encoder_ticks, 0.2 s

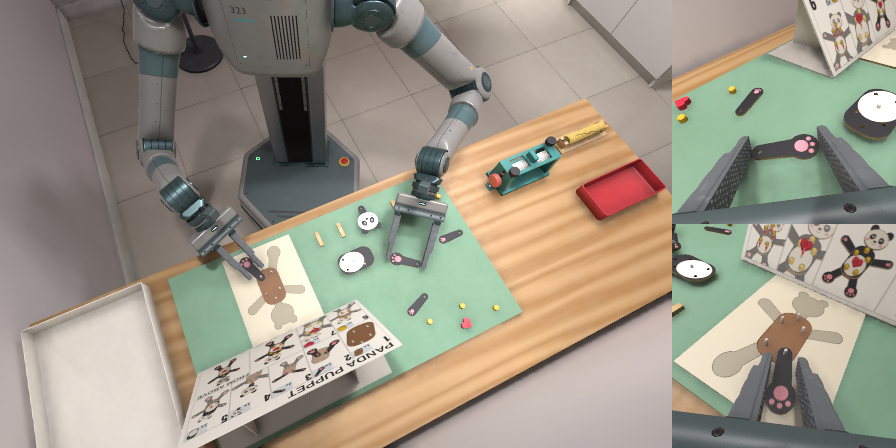R joints 23 19 -28 117 -139 76 -9, 613 -34 33, 47 59 -65, 78 -62 0, 31. L joints -10 49 -3 128 -151 49 23, 567 366 29, 83 -19 -53, -22 -98 0, 83. Torso joints 681. Base. Camera 893 181 1005, -39 0 -92, -4 100 1
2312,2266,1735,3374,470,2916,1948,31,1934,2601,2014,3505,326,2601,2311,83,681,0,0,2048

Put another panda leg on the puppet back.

2333,2268,1739,3389,486,2944,1962,31,1942,2613,2027,3526,340,2622,2321,73,681,0,0,2048
